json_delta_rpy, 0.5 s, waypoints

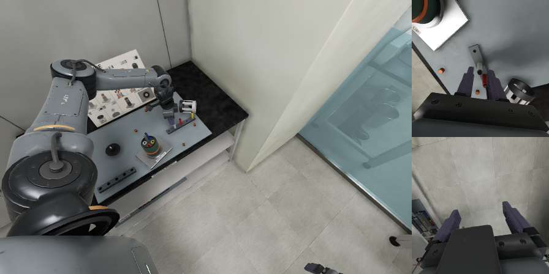R 455 -300 837, 0 0 -100, 0 -100 0, 94. L 367 614 876, 1 0 -100, 49 87 0, 30. Base. Head 55 59. Camera 199 55 1625, 29 42 -86, 82 -58 0

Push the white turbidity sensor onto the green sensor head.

{"right": {"position": {"x": 0.0, "y": -0.3, "z": 0.0}}, "left": {"position": {"x": -0.4, "y": -0.6, "z": -34.3}, "rotation": {"roll": 0.0, "pitch": 0.0, "yaw": -0.1}, "grip": 0.00}, "base": {"forward": 0.1, "left": 0.0, "turn_left": 0.0}}
